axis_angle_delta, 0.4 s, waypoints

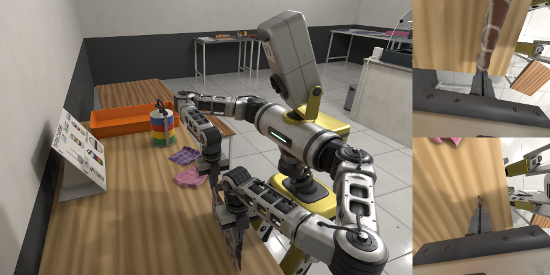R 297 -106 136, -6 1 -100, -98 17 6, 2. L 341 140 139, -7 1 -100, -98 17 7, 2. Base. Camera 653 584 760, -38 -79 -48, -90 43 0

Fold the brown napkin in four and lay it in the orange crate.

right position: 3.1 -0.5 -3.1; rotation: 0.18 0.98 -0.01 6.3; gripper: 0.4
left position: 3.0 -0.6 -3.2; rotation: 0.17 0.99 0.00 6.2; gripper: 0.3
base: 0.0 0.0 0.0
